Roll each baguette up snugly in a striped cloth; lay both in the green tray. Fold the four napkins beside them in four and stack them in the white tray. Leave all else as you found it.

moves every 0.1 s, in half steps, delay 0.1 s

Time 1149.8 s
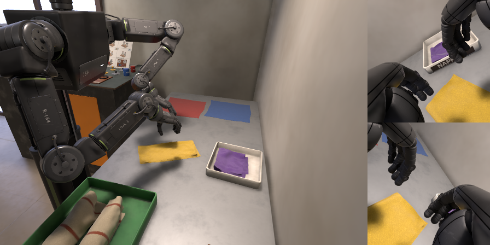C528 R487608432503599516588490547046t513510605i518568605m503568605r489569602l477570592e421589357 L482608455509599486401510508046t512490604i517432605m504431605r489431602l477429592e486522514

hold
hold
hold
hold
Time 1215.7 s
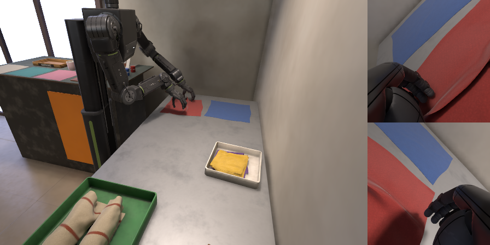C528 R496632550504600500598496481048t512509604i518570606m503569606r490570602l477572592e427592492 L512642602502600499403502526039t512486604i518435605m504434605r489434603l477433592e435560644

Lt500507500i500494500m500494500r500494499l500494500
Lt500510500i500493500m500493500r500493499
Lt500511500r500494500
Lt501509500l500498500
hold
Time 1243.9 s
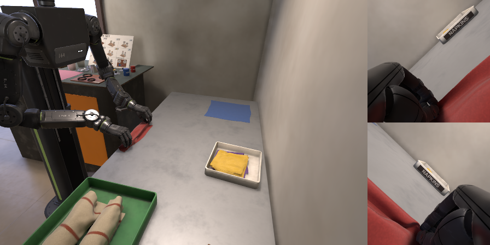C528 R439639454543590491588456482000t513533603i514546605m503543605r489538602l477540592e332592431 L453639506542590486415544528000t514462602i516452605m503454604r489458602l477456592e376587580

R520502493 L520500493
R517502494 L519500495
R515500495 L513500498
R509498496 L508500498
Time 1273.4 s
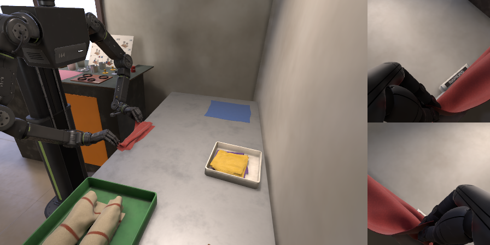C528 R421642461578562510561421507000t511536605i517543606m502540606r489538602l477540592e335585412 L437642516561561451452579539000t510466605i517460605m502462605r489462602l477460592e404574591

R510464494 L509462496501496503500
R513450494500504504500 L512448495502494504500
R517440491 L516436493502494504500
R519432491500506504500e474488489 L520428489
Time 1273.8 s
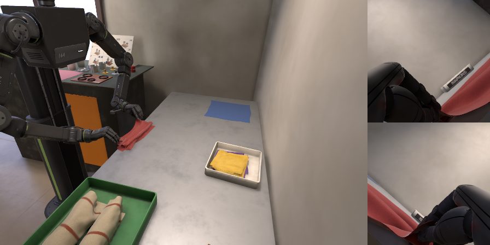C528 R423637460577563508562422507000t511536605i517543606m502540606r489538602l477540592e333584410 L438637515561563452450578539000t510466605i517460605m502462605r489462602l477460592e404571594

R522428487500506504500 L524426486503496502500
R520426486500508504500 L528424484503498502500
R521426484500510504500 L527426481502498504500
R519428483500512504500 L529426478502500504500
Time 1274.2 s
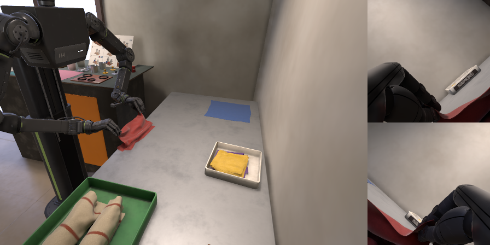C528 R427626458575565506565424505000t511537605i517543606m502540606r489538602l477540592e329582408 L442625513561565455448576539000t510466605i517460605m502462605r489462602l477460592e406565599

R520428482500512504500 L532428477502500504500
R518428481500512504500 L533428475502502504500
R518428481500512504500 L533428475502502504500
R518428481500512504500 L533428475502502504500
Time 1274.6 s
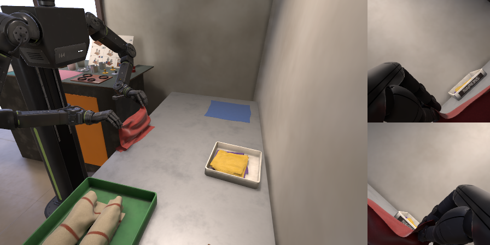C528 R430614455573568501568427500000t511537605i517544606m502540606r489538602l477540592e327581407 L448613510560568457446574540000t510466605i517460605m502462605r489462602l477460592e408560602

R519430479500512504500 L533428475502502504500
R520432477500512504500e520498486 L533430471502502504500
R520434474501512503500e524498484 L534434466502504504500
R519436472501512503500e525496485 L536436463501506503500
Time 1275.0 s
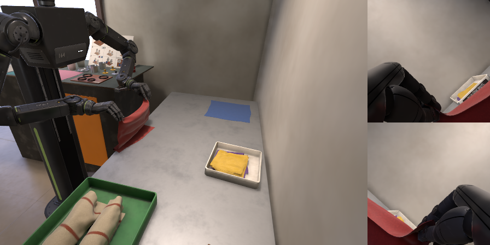C528 R434602451571570496570429496000t511537605i517544606m502539606r489538602l477540592e328581406 L453601506557570457444571542000t510466605i517460605m502462605r489462602l477460592e412556603

R518440469501514503500e524498486 L536440459502506501500
R518444466501514503500 L537440457502506501500
R516446465501514503500 L538444455503508502500
R517446464500514504500 L537444452502508504500e546480474
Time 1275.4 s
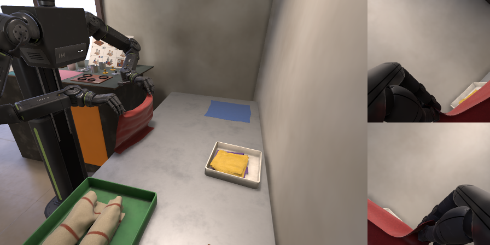C528 R437592446569572491571430490000t511537605i517544606m502539606r489538602l477540592e332580403 L460591499555571456444570545000t510466605i517460605m502462605r489462602l477460592e417553600

R517446464500514504500 L538446451502508501500
R518446462501514503500 L538446451502508501500t505475488
R518448462501514503500 L538448451502508501500
R519452460501514503500 L538450451502508504500
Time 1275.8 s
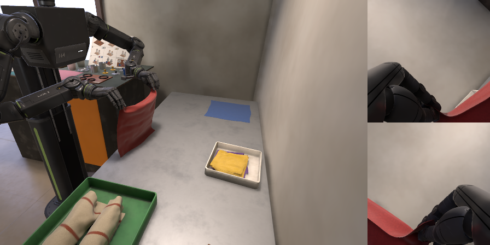C528 R440583440566573486572432484000t511537605i517544606m502539606r489538602l477540592e337580401 L467583491552573455445569548000t510466605i517460605m502462605r489462602l477460592e424551595

R517456459502514501500 L539454449501510503500
R518462457502514501500 L540460444502510501500
R517470455504514500500 L542466441502510501500
R519474453504512500500e523488481 L541472438502508501500e547478444
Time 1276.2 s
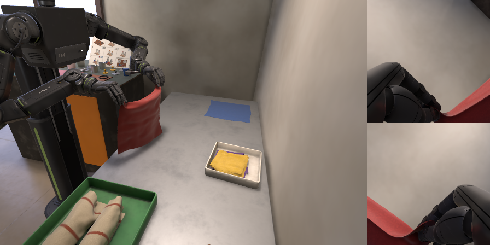C528 R444576433564574481571433478000t511537605i517544606m502539606r489538602l477540592e341579400 L474575482548574453447567552000t510466605i517460605m502462605r489462602l477460592e431548589

R518480450504512500500 L540476436502510501500e545476443
R519482448504512500500 L539478435502510501500e543476439
R519484448505512499500 L540480433502510501500e538480439
R518482450505512499500 L540480436502510501500e534482439
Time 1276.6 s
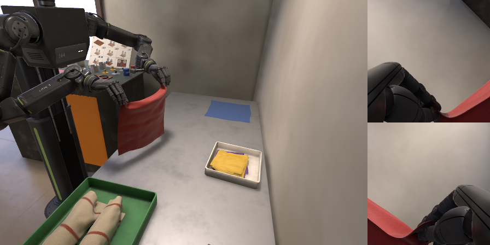C528 R447573424562575479570434471000t512537605i517544606m502539606r489538602l477540592e345577397 L481571471545575451449566556000t510466605i517460605m502462605r489462602l477460592e439544580

R516484454505510499500 L538482439502508501500
R513486459504510500500 L533482448502508501500
R511488465504508500500 L526486455502506501500
R508490475 L519488467500504500500
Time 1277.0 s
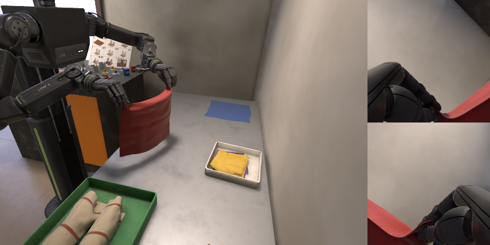C528 R450570416561576478567435465000t512537605i517544606m502539606r489538602l477540592e346575394 L487569460541576450452565559000t510466605i517460605m502462605r489462602l477460592e444541570

R505494484503504499500 L512492479500504500500
R502494492 L506496490
R499496497500502500500
hold
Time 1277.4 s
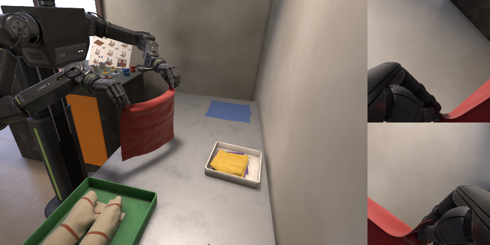C528 R452569412561576477566436462000t512537605i517544606m502539606r489538602l477540592e347574394 L490567456540577449453564560000t510466605i517460605m502462605r489462602l477460592e446539565

hold
hold
hold
hold
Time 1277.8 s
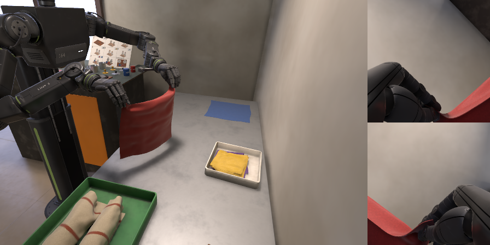C528 R452569412560576477566436462000t512537605i517544606m502539605r489538602l477540592e348574394 L491567456540576449453564561000t510466604i517460605m502462605r489462602l477460592e446539565

hold
hold
hold
hold
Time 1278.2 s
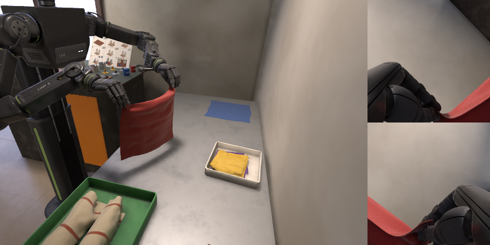C528 R452569412560576477566436462000t512537605i517544606m502539605r489538602l477540592e348574394 L491567456540576449453564561000t510466605i517460605m502462605r489462602l477460592e446539565

hold
B502503497
B506510489
B512519478
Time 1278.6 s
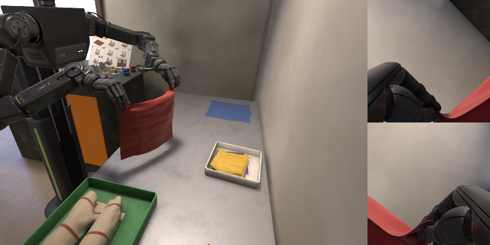C528 R452569412560576477566436461000t512537605i517544606m502539605r489538602l477540592e348574394 L491567455540576449453564561000t510465604i517460605m502462605r489462602l477460592e447539565

L503500506 B519528467
B525537457
B530544449
B533549444
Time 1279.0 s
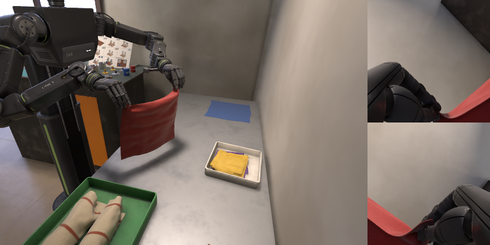C528 R453569411558576471562436455000t512537605i517544606m502539605r489538602l477540592e349575403 L496567451535576446459564565000t510465604i517460605m502462605r489462602l477460592e463539564

B536552439
B538553437
Rm502493496 B538553437
B536552439
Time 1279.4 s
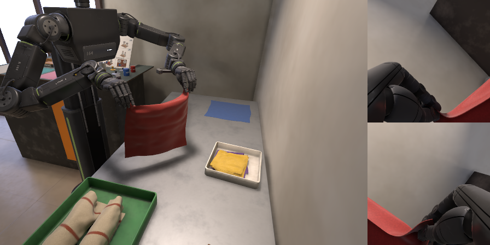C528 R457569410552576461553436445000t512537605i517544606m502539605r489538602l477540592e352574420 L506567441524576440471564571000t510465604i517460605m502462605r489462602l477460592e493539559

B534549442
R496498502 B530544448
Ri498482492 B525538456
B520530466
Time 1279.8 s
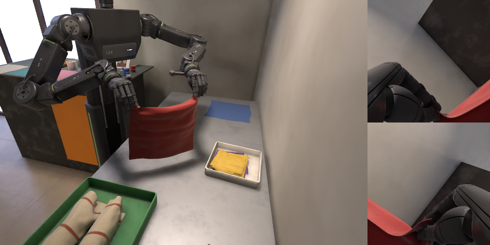C528 R460569408544576453543436437000t512538605i517545606m503539605r489538602l477540592e358574437 L514567430513576437484564575000t510465604i517460605m502462605r489462602l477460592e521539548

B514521476
B507511487
hold
hold
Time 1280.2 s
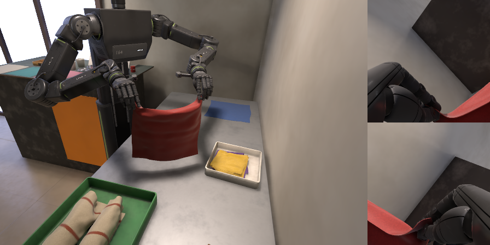C528 R462569407540576450538436433000t513538605i520544606m503539605r489538602l477540592e361574443 L517568425508577436490564576000t510465604i517460605m502462605r489462602l477460592e533539542

hold
hold
hold
hold
